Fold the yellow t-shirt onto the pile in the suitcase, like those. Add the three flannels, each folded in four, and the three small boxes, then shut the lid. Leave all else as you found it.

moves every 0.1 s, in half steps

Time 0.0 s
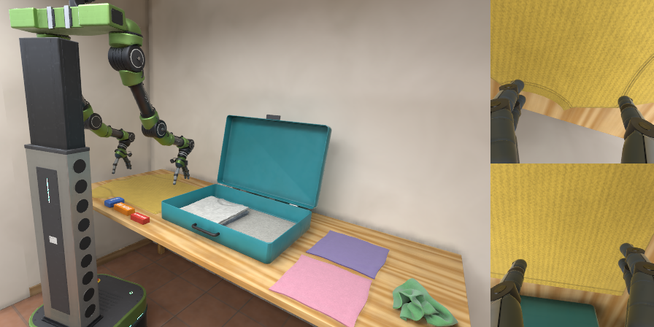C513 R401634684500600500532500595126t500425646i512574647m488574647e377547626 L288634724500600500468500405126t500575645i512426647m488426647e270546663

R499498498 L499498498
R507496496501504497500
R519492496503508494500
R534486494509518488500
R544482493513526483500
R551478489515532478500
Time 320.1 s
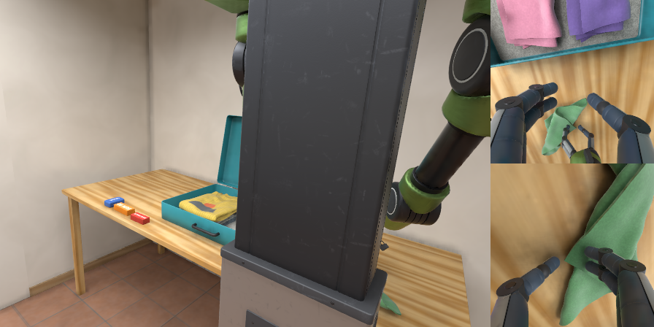C513 R619654495480597483427474437034t500474645i512525647m488525647e607558416 L575613534500600500576500565041t500530646i512472647m488471647e520570448

hold
hold
R496502493t500499500i500498499
R493502492t500504499i500495498m500495499
R491502489t500514495i500487496m500488496
R491502489t500518494i500485496m500485496
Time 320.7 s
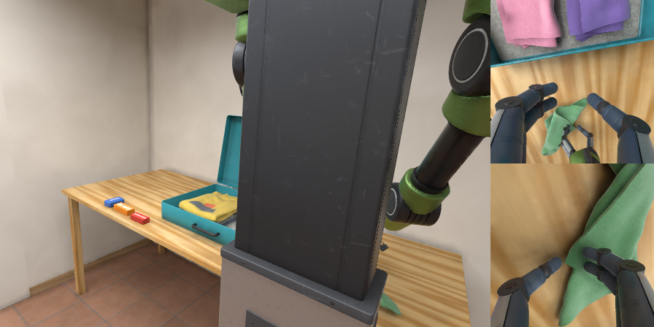C513 R619654494480597483427474437024t500480644i512520645m488521646e607558415 L575613535500600500576500565041t500530646i512472647m488471647e520570448

R492498491t500523490i500481493m500481493
R492498491t500521490i500481493m500481493
R493496492t500516492i500484494m500484494
R493492492t500515493
R495490491t500515493i500484493m500486494
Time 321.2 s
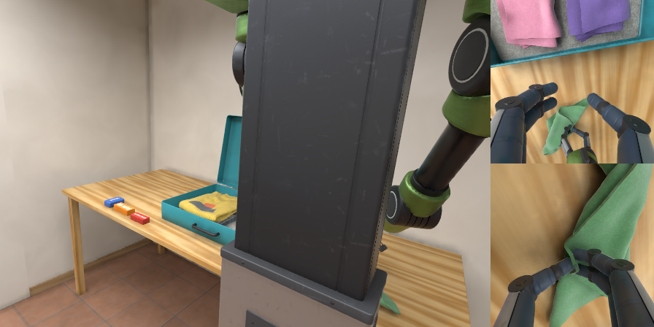C513 R617654493480597483427474437000t500495638i512509643m488508642e606559413 L575613535500600500576500565041t500530646i512472647m488471647e520570448

R495490491t500516492i500483493m500485494
R495490491m500484493
R493490492t500516491i500482492
R494490494t500517491m500484493
R494490494
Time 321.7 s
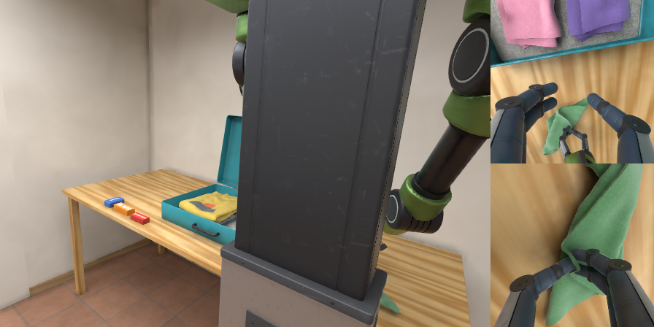C513 R616652492480597483427474437000t500495639i512507644m488507643e605561410 L575613535500600500576500565041t500530646i512472647m488471647e520570448

Rm500484492
Rt500518490i500482491m500483492
R498496497
Ri500481491
Rm500482491
R501498497
Rt500519489i500481490
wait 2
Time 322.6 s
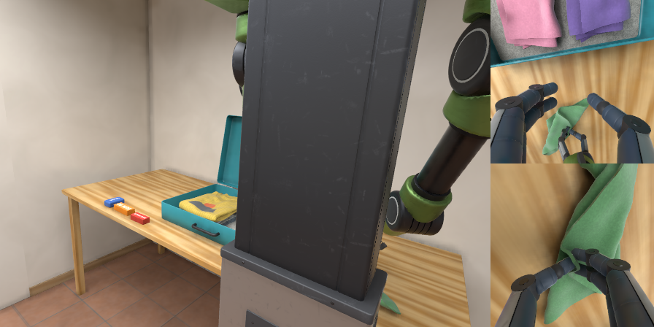C513 R616651492480597483427474437000t500496640i512507644m488507644e605562410 L575613535500600500576500565041t500530646i512472647m488471647e520570448

hold
R502492499501500497500 L502500496
R503482498504500495500 L502502496
R506474499507500492500 L506506494
R511468498508500490500 L508508493t500499500
R516460500510502489500 L510512494
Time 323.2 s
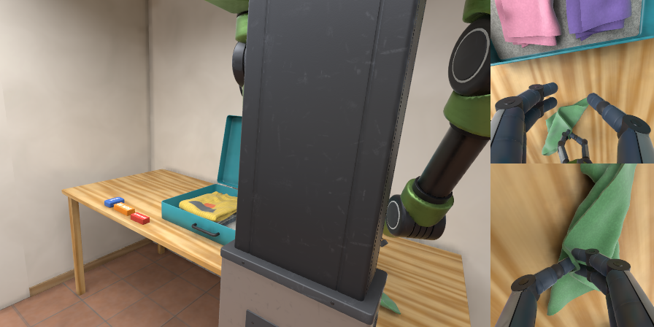C513 R617648492484598486426479436000t500496640i512507644m488507644e604563407 L576614534500600500576500565041t500529646i512472647m488471647e521570447

R522456499510506489500 L512514493500502500500
R530452499508510490500 L517516493
R535450496507514492500 L519518489i500501500m500501500
R538446498507516492500 L522520490500502500500
R542446496505516493500 L523520489500504500500
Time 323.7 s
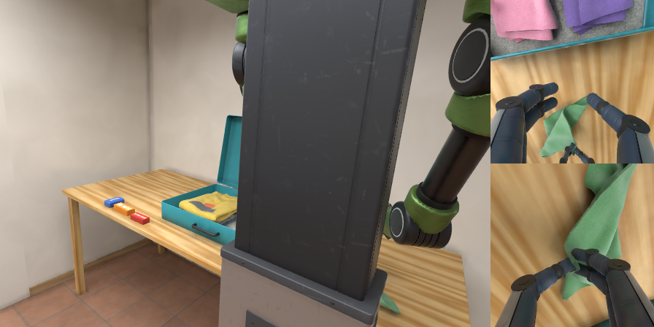C513 R623638492490599493420487441000t500496640i512507644m488507644e605566401 L579618533500600500577500564040t500529646i512472647m488472647e521570447

R544450495505516493500 L523522489
R546454496504516491500 L524522486500504500500t500499500m500501500
R548466495506518490500 L524522486502504499500
R550476494504520491500 L526524485502506499500
R554490489504522491500 L528524484
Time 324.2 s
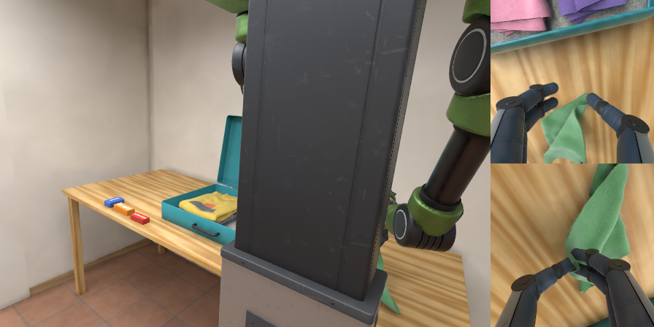C513 R633631491495600497413494451000t500496640i512507644m488507644e606566400 L584623531500600500579500562039t500528646i512472647m488473647e522570447

R556500488505522493500 L529526483500506500500
R555510487504522491500 L529524483500506500500
R555516487504522491500 L528524484500508500500
R549522488503520494500 L526522485
R544526488502518496500 L524522486500506500500
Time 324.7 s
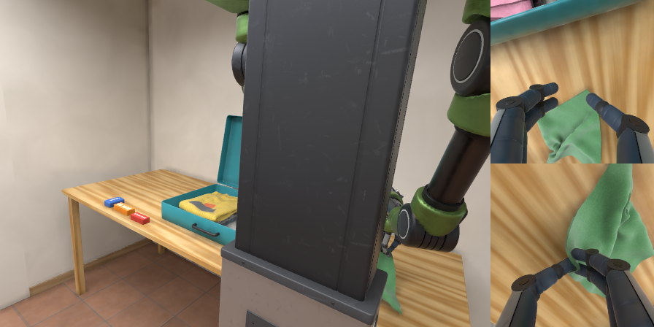C513 R643634489499600499407499464000t500496640i512507644m488507644e608566400 L590628528500600500581500559038t500528646i512472647m488473647e524570447

R538530489501516497500 L521520488500506500500
R533530490501514497500 L517518490
R529528490501512497500 L514516492500504500500
R523526491 L512512493501504497500
R515518494500506500500 L508508493
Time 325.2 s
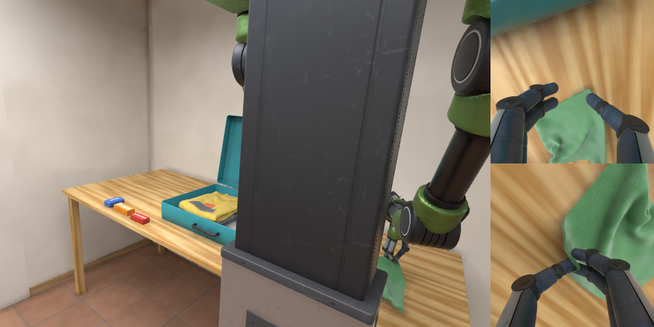C513 R650640488500600500404500472000t500496640i512507644m488507644e610565401 L593631526500600500583500556038t500528646i512472647m488473647e525569448

hold
L502500496500500500500
hold
L499498498
hold
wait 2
